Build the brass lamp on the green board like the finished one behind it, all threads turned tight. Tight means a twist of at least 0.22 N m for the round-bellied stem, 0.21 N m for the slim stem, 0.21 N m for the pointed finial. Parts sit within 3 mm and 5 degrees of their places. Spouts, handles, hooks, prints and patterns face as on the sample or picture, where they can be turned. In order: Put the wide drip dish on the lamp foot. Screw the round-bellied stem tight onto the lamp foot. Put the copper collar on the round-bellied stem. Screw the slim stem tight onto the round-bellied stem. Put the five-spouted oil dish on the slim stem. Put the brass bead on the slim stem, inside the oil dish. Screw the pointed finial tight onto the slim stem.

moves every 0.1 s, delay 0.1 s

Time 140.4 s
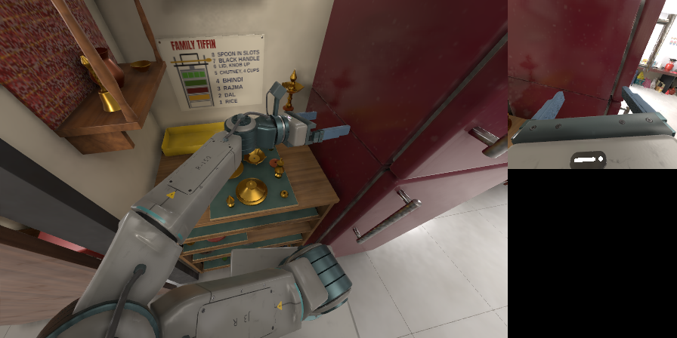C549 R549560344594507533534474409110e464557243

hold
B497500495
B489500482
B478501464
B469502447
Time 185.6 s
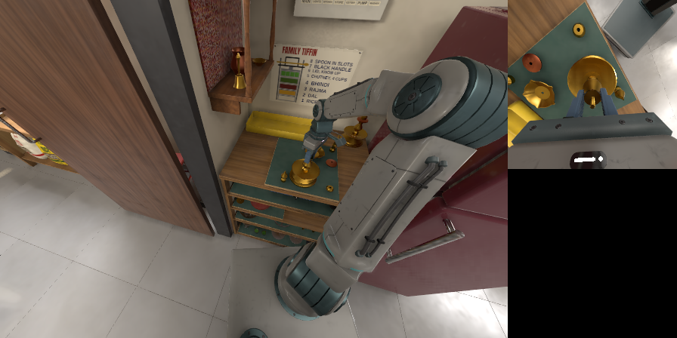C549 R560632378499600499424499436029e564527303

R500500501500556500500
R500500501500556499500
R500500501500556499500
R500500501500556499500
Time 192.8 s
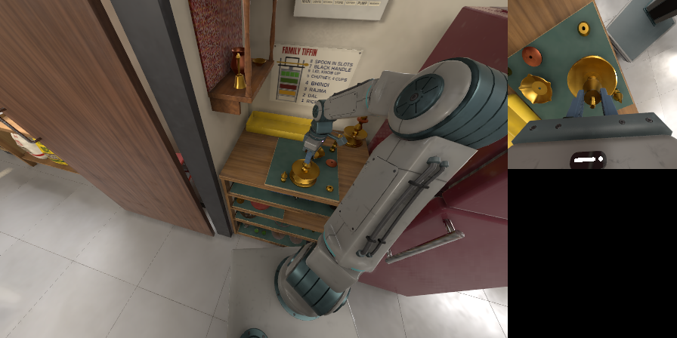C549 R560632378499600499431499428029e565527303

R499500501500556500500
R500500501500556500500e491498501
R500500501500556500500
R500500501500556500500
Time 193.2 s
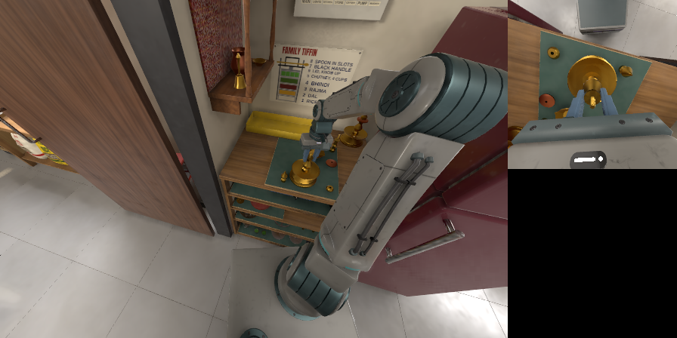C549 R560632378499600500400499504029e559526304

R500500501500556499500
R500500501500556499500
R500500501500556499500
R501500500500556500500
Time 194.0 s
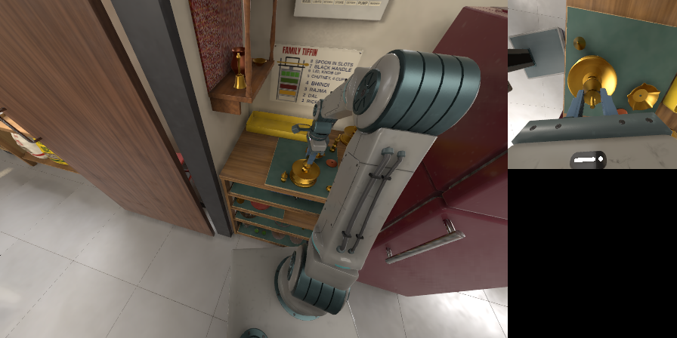C549 R560632378499600500514500599029e550525305

R500500500500556500500
R500500500500556500500
R500500500500556500500
R500500500500552500500
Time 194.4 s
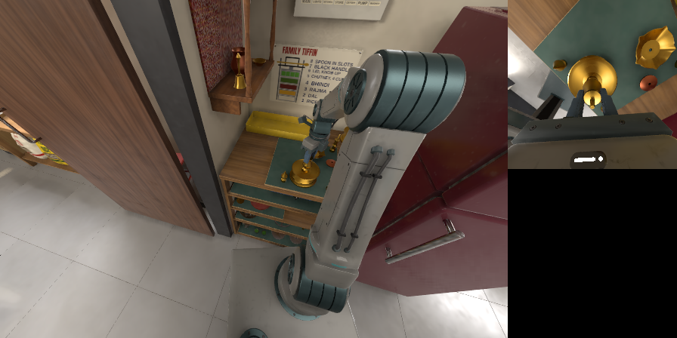C549 R560632378500600500583500556029e547525305

R500500500500533500500
R500500500500512500500
hold
hold
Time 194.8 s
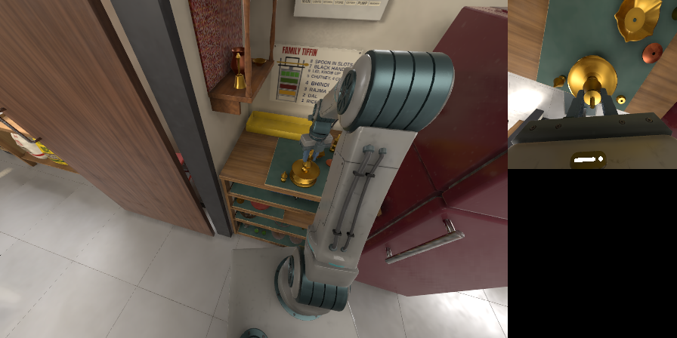C549 R560632378500600500598500520029e544525306

R500500500500500500515
hold
hold
hold
R500500500500488500500
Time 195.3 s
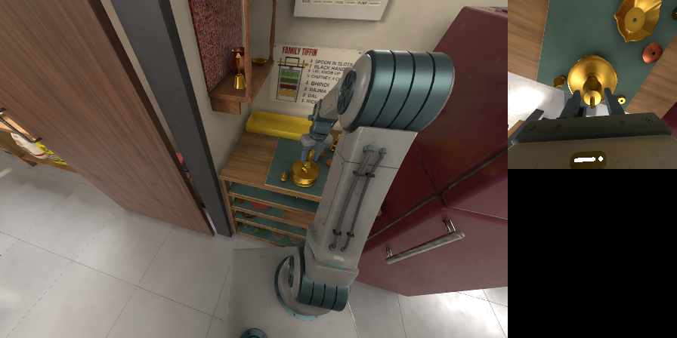C549 R560632378500600500598500519044e544525306

R500500500500466500500
R500500499500451500500e510500498
R500500499500446500500
R501500500500446500500
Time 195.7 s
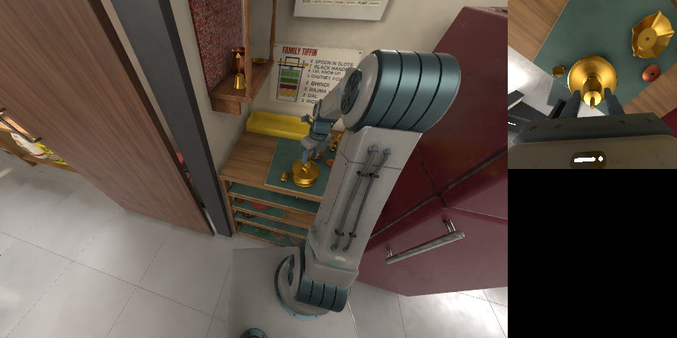C549 R560632378500600500581500558044e546525306

R500500500500446500500
R500500500500446500500
R500500500500446500500
R500500500500446500500
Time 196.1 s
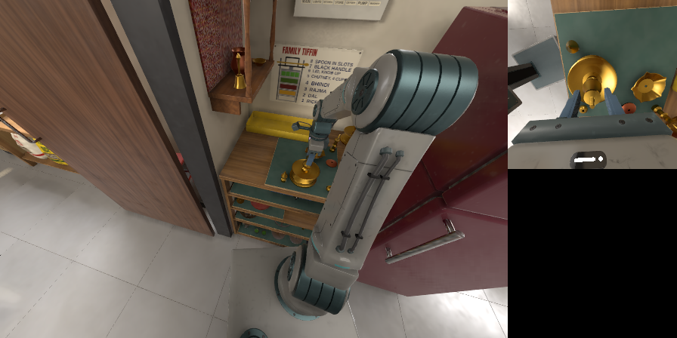C549 R560633378500600500514500599044e550525305

R500500500499446500500e512501498
R500500499499446500500
R501500500500446500500
R500500500500446500500
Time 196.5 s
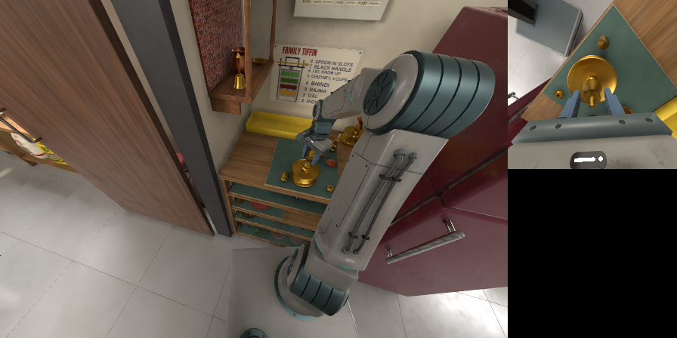C549 R560633378500600499438500578044e554525304

R500500500500446500500
R500500500500446500500
R500500500500446500500e513502498
R500500500500446500500
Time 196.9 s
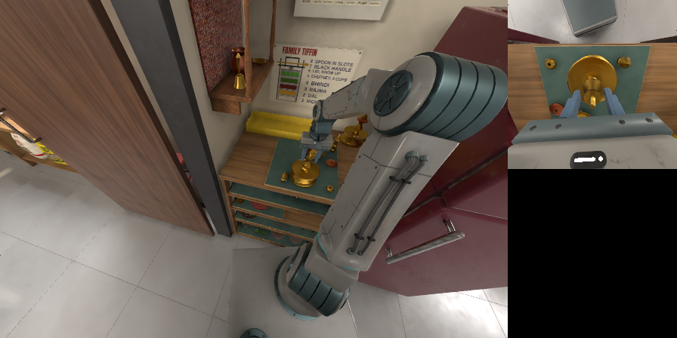C549 R560633378500600500400500509044e558526304

R501500500500446500500
R500500500500446500500
R500500500500446500500
R500500500500446500500e517505498
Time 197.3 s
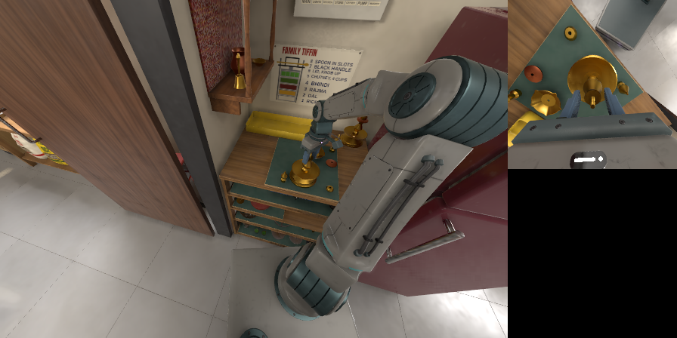C549 R560633378500600500425500434044e563527303

R500500500500446500500
R500500500500446500500
R500500500500446500500
R500500500500446500500
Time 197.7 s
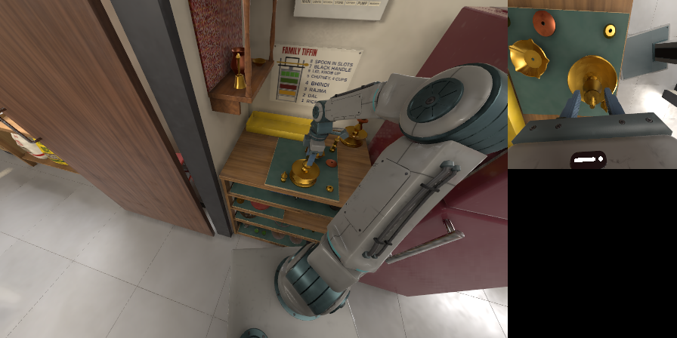C549 R560633378499600500496500400044e570529302

R500500501500446500500e522510499
R500500501500446500500
R500500500500446500500
R500500500500446500500
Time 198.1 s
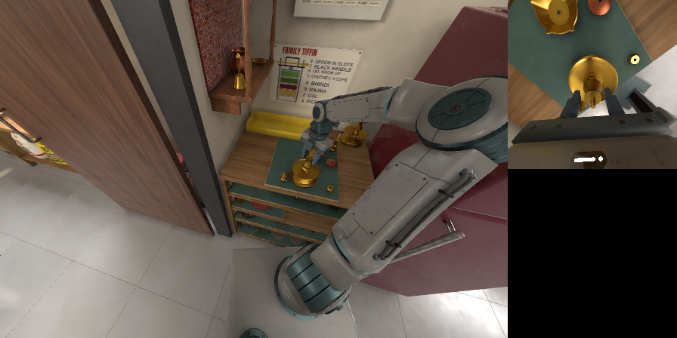C549 R560632378499600500569500428044e579533302

R500500500500446500500
R500500500500458500500e521514500
R500500500500479500500
hold
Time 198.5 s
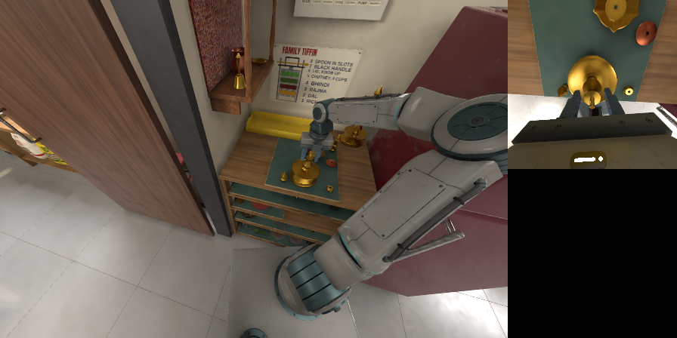C549 R560632378499600500600501494044e588539302

hold
R500500500500501500460
R500500500500500500460
R500500500500500500464
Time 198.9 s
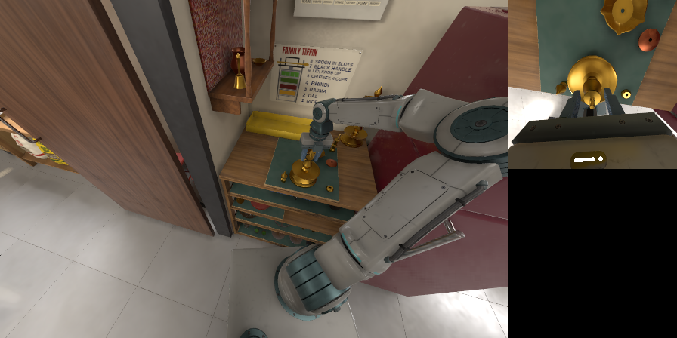C549 R560632378499600500600501499036e589539302

hold
R500500500500513500500
R500500500500535500500
R500500499500550500500
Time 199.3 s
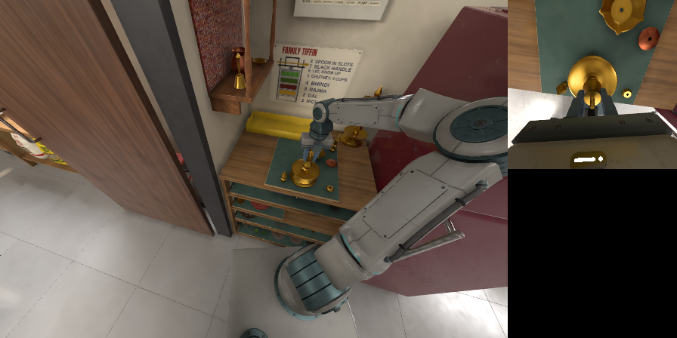C549 R560632378499600500600501492029e588539302

R500500499500555500500
R500500499500555500500
R500500500500555500500
R500500500500555500500
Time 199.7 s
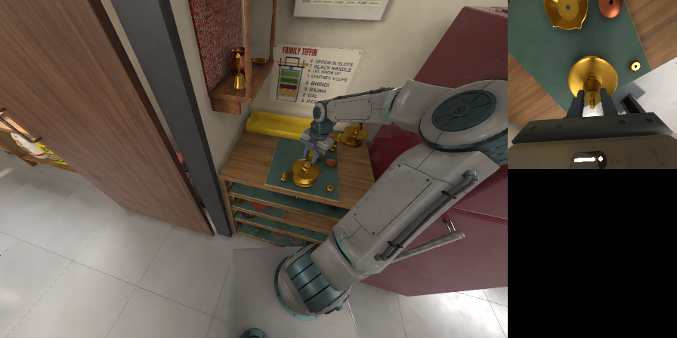C549 R560632378499600500565501424029e578532302

R499500500500555499500
R499500500500549499500
R499500500500539500500e490496501
R499500500500528500500
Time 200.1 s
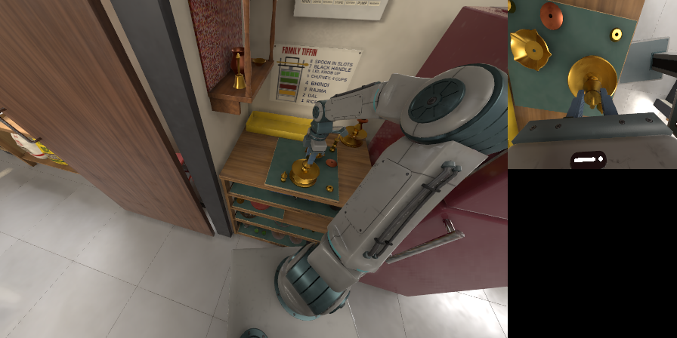C549 R560632378500600500492500400029e569529302

R499500500500521500500
R500500500500516500500
R500500500500512500500
R501500500500508500500
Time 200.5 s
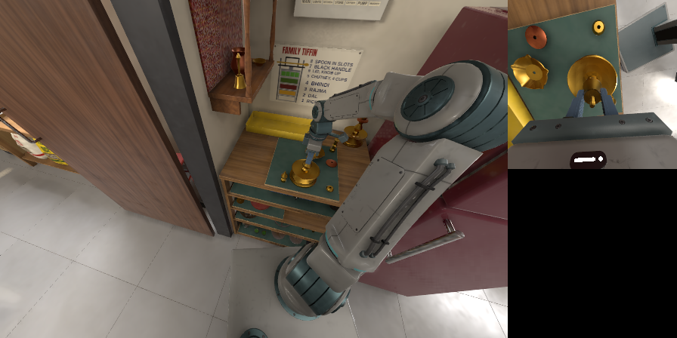C549 R560633378500600500462500408030e567528303

hold
hold
R500500500500501500514
hold
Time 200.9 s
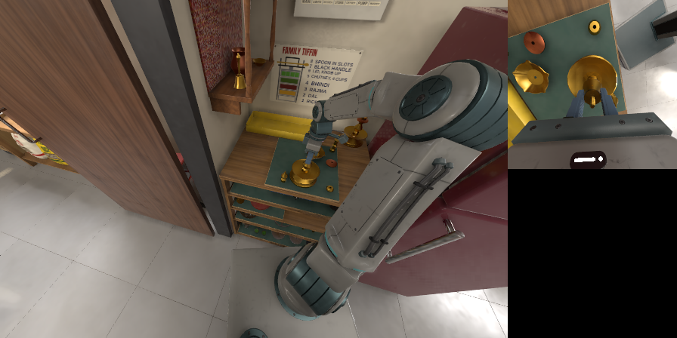C549 R560633378500600500456500410029e567528303

hold
hold
R500500500500496500500
R500499500500477500500
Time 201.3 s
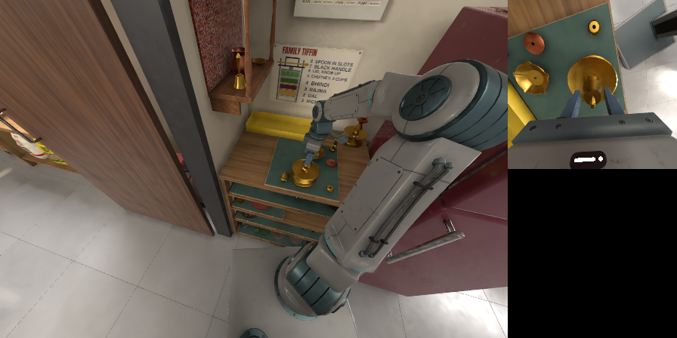C549 R560633378500600500456500410043e566528303

R500499500500456500500
R501499500500446500500
R501498500500448500500e520508498
R500495500500465500500
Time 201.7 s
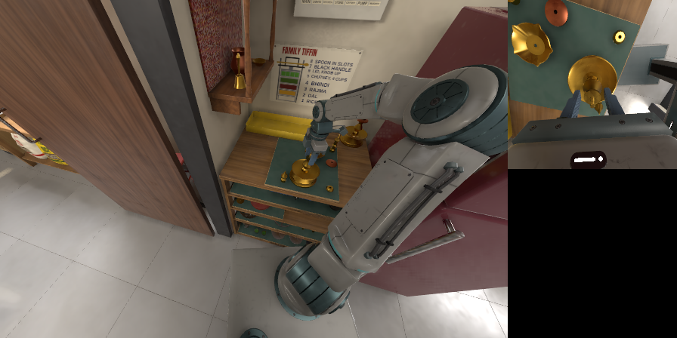C549 R560632378499600500518500402043e571529302

R500491500500483500500
R500484500500490500500
R501478500501489500500
R507477501503486500500
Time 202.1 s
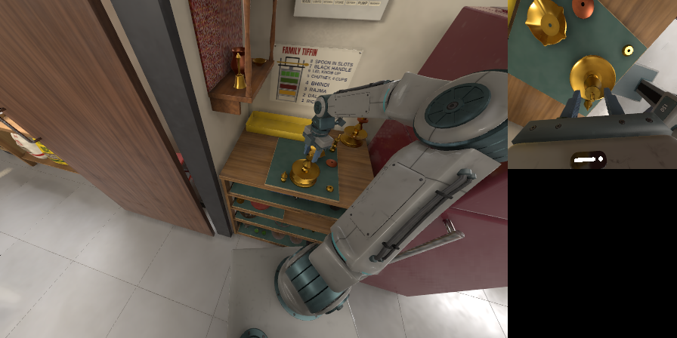C549 R560627378499600500545500411043e574530300

R511480502505484499500
R517488502507483499500
R522496502509484499504
R526504503510484499500
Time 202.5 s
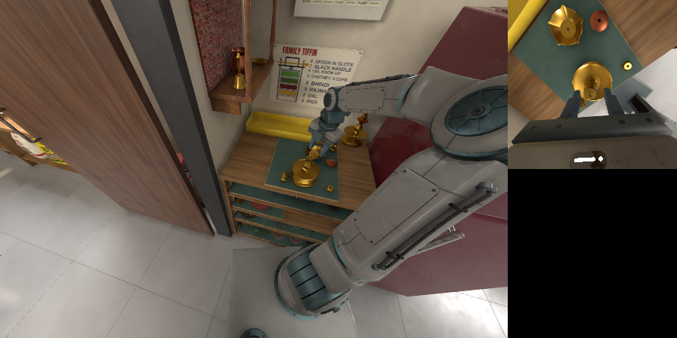C549 R566620379499600509565507425043e575528293

R526510503511484499505
R525513504511485498500
R525514504510485497506
R524516504510485496500
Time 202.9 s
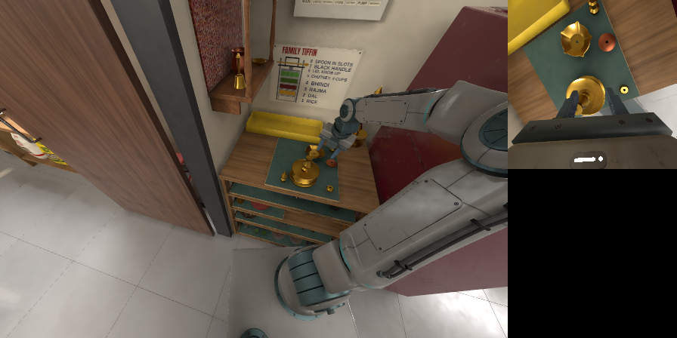C549 R577624381498597525581516444059e581529287

R524517504511485496506
R523516505511485495500
R523517505511485495505
R522518506510486494500
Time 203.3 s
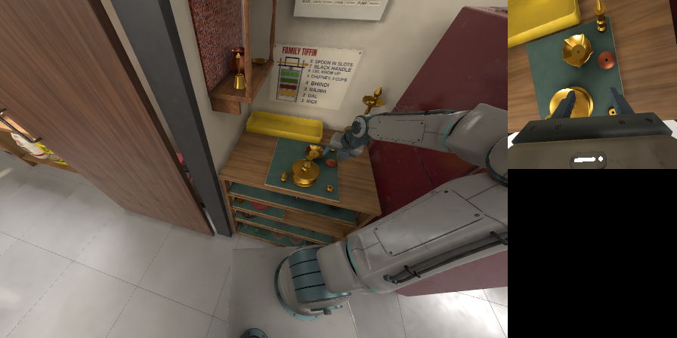C549 R587631383497592539593517467070e591534283

R521518506511486494503e524518493
R520519507511486493500e528522493
R519520508511487492500e526524495
R517520511510488492500e521522500
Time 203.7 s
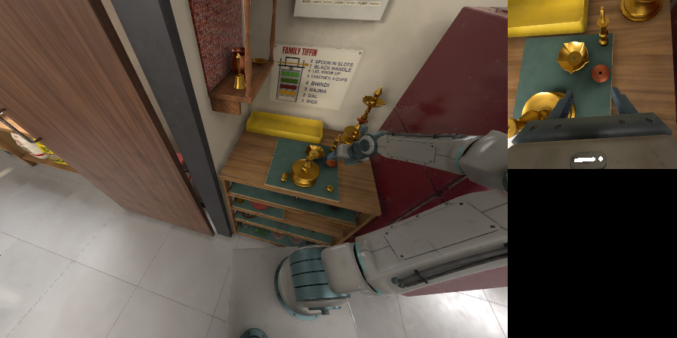C549 R596640386495585553599512489073e602542280

R512520513510489493500e517519505
R508518512508491494500e510513510
R505516511505494496500e505509512
R502511509503497497500e504507510
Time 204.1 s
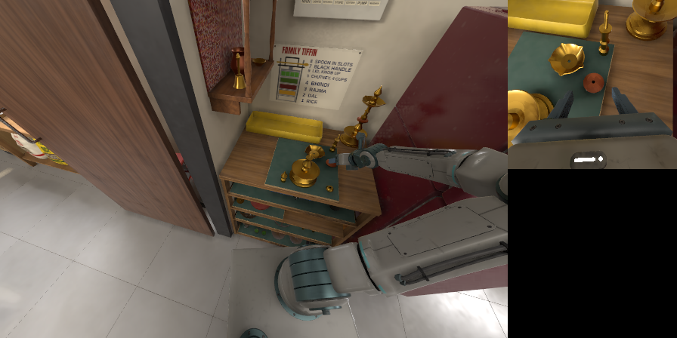C549 R601648391495578563600503506073e609550281

R501507506e503505507
R501503502e501502503
R501501500500500500500e500500501
hold
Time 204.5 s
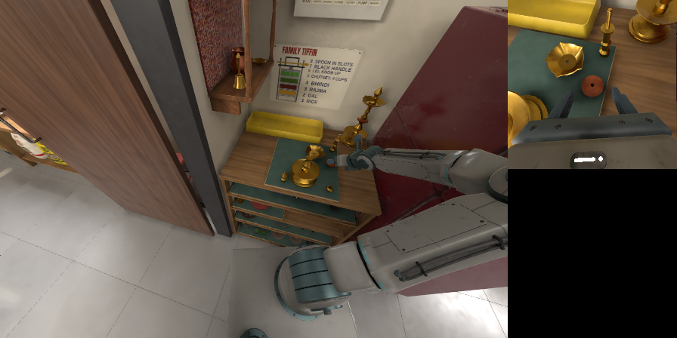C549 R601651393495577564600501507073e611553284

R500499500
hold
hold
R500504503
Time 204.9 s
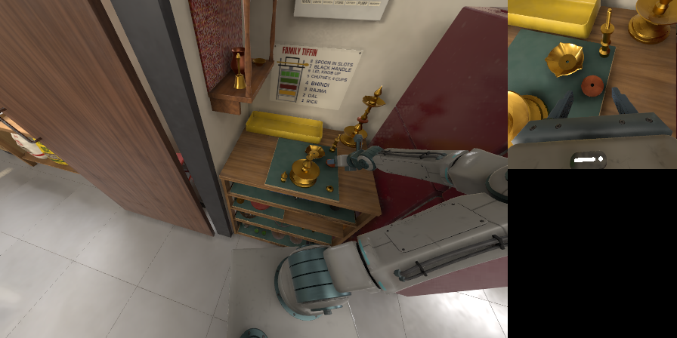C549 R601651393495577564600501508073e611553285

R499509507
R498514513
R498518515e505514519
R499518515e513523513
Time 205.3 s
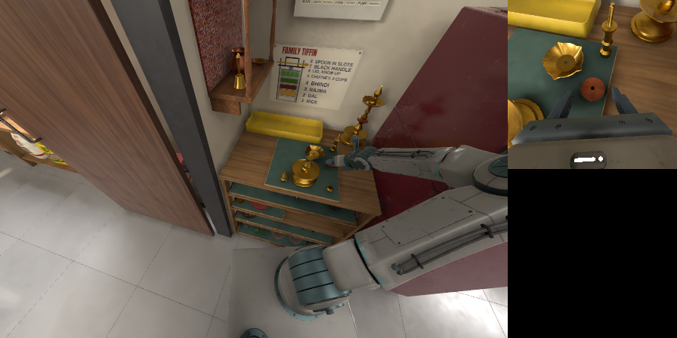C549 R601655397495577564600501508073e610554290

R500515512e512521509
R500509509
R499505505
hold
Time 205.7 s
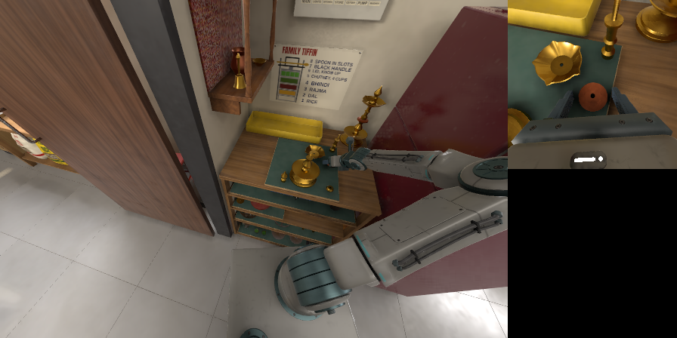C549 R600661401494577564600501508073e614561294

R501501500
hold
R500500500500500500460
R500499500500500500460
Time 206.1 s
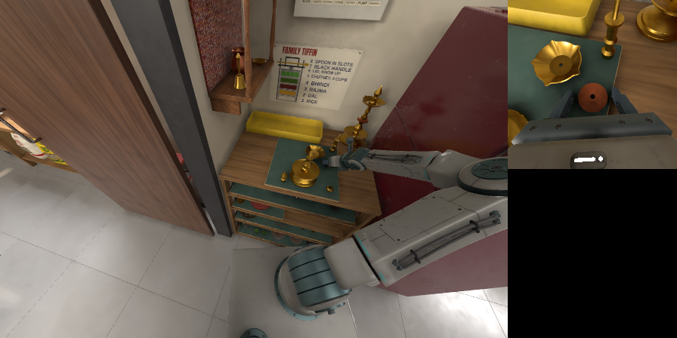C549 R600662402495577564600501508073e615562295

R500499500500500500460
R500499500500500500490
R500499500500500500490
R500499500500500500490
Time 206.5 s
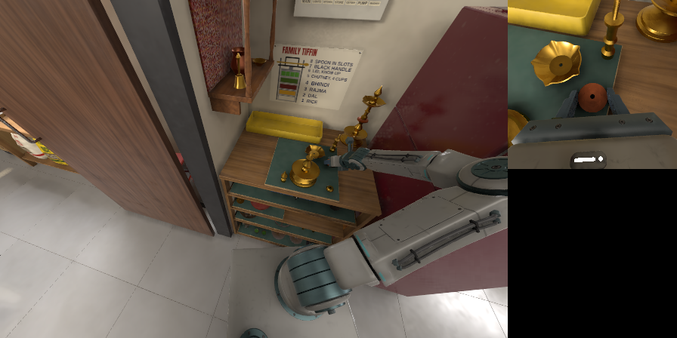C549 R600661402495577564600501508054e614562295

hold
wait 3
R499496499
R498490499
R495480497
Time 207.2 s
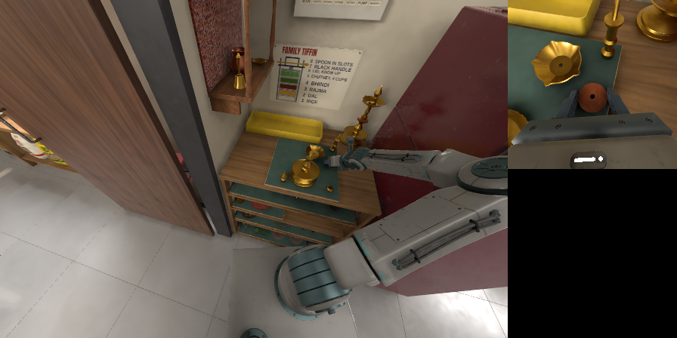C549 R600661401495577563600501508054e614561295

R491470495
R484462491e489478481
R478458488
R473458486
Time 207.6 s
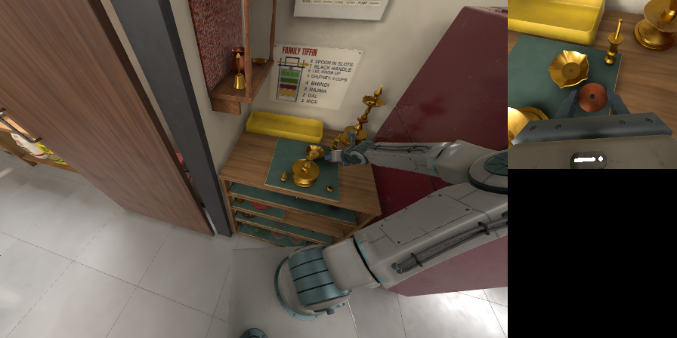C549 R597649399495577564600501507054e609553290

R469459485
R467461483
R466463482
R465465482
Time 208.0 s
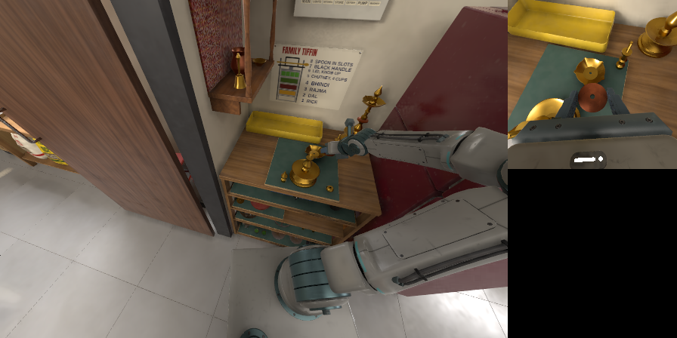C549 R584631393495577564600501507054e600541280

R464467482
R464474481
R466483482
R472494486
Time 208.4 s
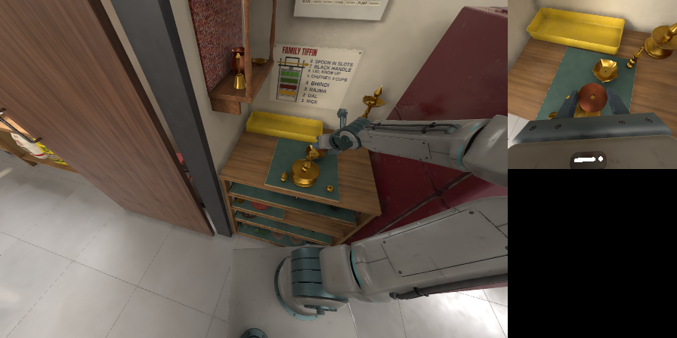C549 R569617385495577564600501507054e589531271

R480502491
R489506495
R496506498
hold
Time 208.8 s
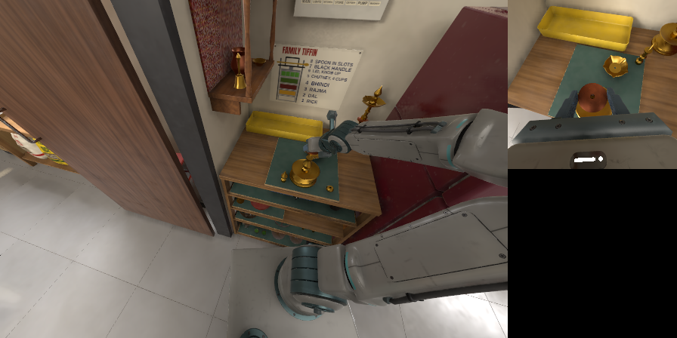C549 R560617380495577564600501507054e580526269

R500500500
hold
hold
R500501500
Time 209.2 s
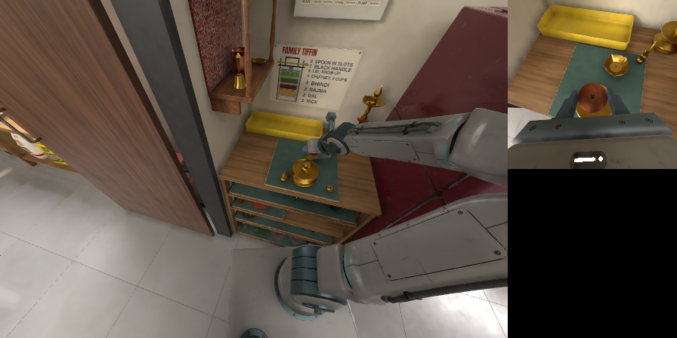C549 R560618380495577564600501507054e579526269

R500502500
R500502500
R500502500
R500503500
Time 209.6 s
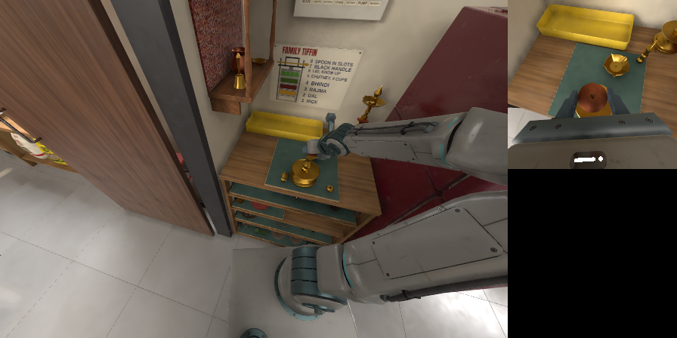C549 R560619380495577564600501507054e579526270

R500503500
R500504499
R500506499
R500507500
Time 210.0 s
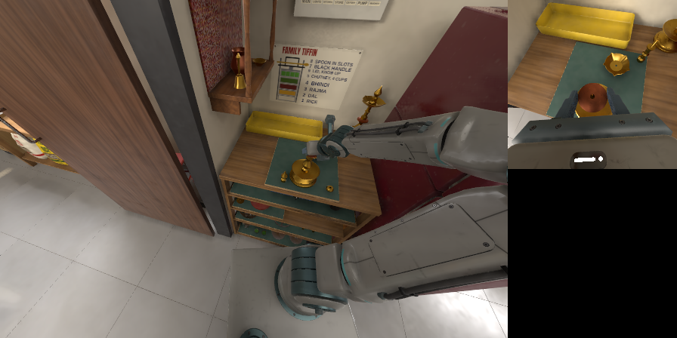C549 R560620380494577564600501507054e577525271

R500508500
R500509500
R500508500
R500506500
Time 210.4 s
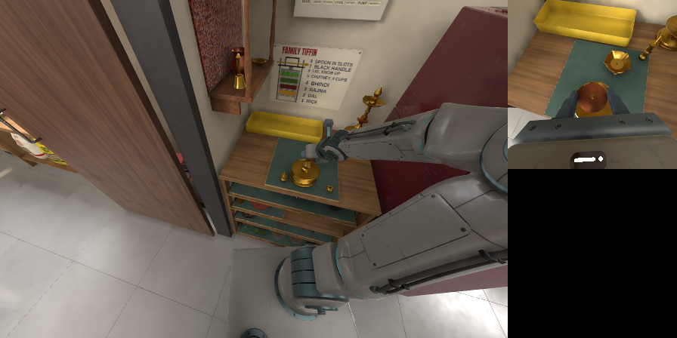C549 R560624380494577564600501508054e572523275

R500504500
hold
hold
hold
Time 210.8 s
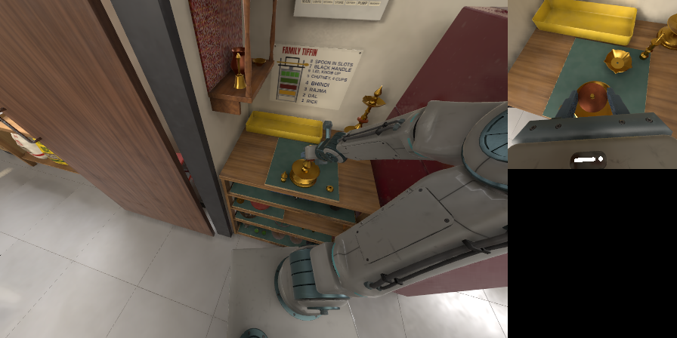C549 R560626380495577564600501507054e568522277

R500500500501500500513
hold
hold
hold
